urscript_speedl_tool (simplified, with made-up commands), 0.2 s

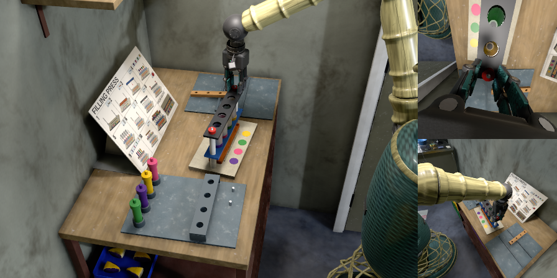R 65 944 1365, 0 100 0, -87 0 49, 35. Camera 1140, -2 66 75, 100 3 0

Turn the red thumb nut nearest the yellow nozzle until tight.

speedl(in_tool([0.002, 0.010, 0.003, 0.00, 0.00, 0.00]), a=5)
rq_move(174)
